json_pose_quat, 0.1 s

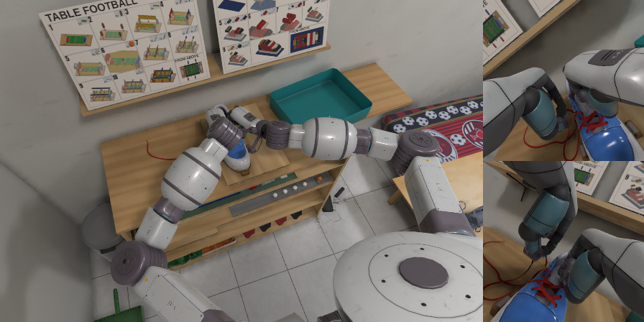R 913 31 883, 45 31 -84, 82 21 53, 0, tips 30 55 100, 26 60 154, 8 54 93. L 886 89 908, 22 1 -97, -97 0 -22, 0, tips 24 -50 133, 28 -65 135, 9 -55 79. Base. Camera 176 271 1826, 51 -20 -84, -37 -93 0
{"right": {"position": [0.913, 0.031, 0.883], "rotation": [0.096, 0.567, 0.772, 0.271], "gripper": 0.000, "thumb": [0.030, 0.055, 0.100], "index": [0.026, 0.060, 0.154], "middle": [0.008, 0.054, 0.093]}, "left": {"position": [0.886, 0.089, 0.908], "rotation": [0.082, -0.705, 0.701, -0.077], "gripper": 0.000, "thumb": [0.024, -0.050, 0.133], "index": [0.028, -0.065, 0.135], "middle": [0.009, -0.055, 0.079]}, "base": [0.000, 0.000, 0.000]}

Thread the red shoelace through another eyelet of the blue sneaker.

{"right": {"position": [0.913, 0.032, 0.881], "rotation": [0.096, 0.566, 0.772, 0.271], "index": [0.026, 0.059, 0.154]}, "left": {"position": [0.886, 0.088, 0.907], "thumb": [0.026, -0.060, 0.128], "index": [0.030, -0.055, 0.130]}}
